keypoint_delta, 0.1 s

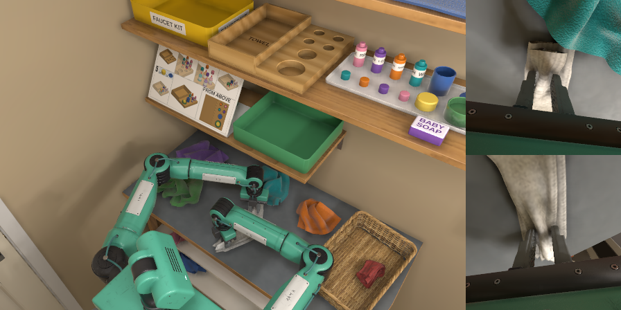R -78 1343 837, 0 100 -1, 48 -1 -88, 22. L 44 1345 994, 0 100 -1, 98 0 -22, 22. Base. Camera 1362, -3 71 70, 100 4 0

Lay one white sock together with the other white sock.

R500500500491500518510500483 L500500500520500496481500505 B500500500
